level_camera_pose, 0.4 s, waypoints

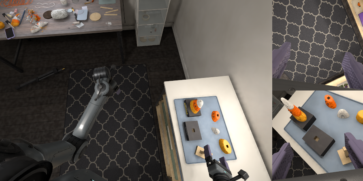R 405 740 -63, 30 65 70, 79 24 -56, 94. L -155 781 321, 7 100 5, 82 -3 -57, 94. Base. Camera 998, 0 93 36, 100 0 0
R601685234530565570579524444094 L461695330507600505582497443094 B500500500

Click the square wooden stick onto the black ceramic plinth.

R606683222531566568591500458094
